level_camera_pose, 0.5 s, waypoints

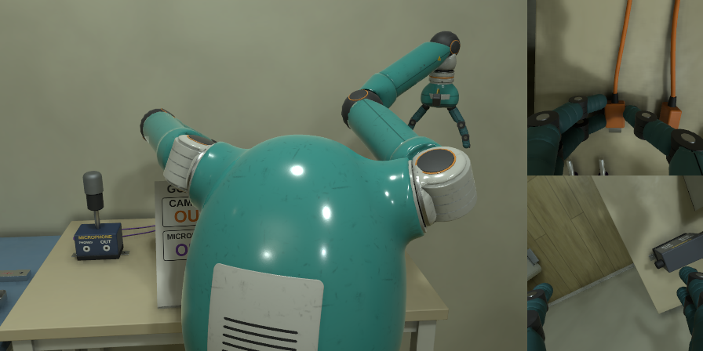R 437 344 1339, 0 100 0, -94 0 34, 126, tips 0 -75 146, 12 74 147, -12 74 147. L -169 670 1584, 0 100 0, 24 0 -97, 16, tips 0 17 145, 12 -17 146, -12 -16 146. Base. Camera 687, 0 31 95, 100 1 0
R609586585500600500406500534126t500500500i500500500m500500500 L458668646500600500524500403016t500500500i500500500m500500500 B500500500

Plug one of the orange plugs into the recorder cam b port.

L458665646500600500523500403000t500480491i500515494m500517494
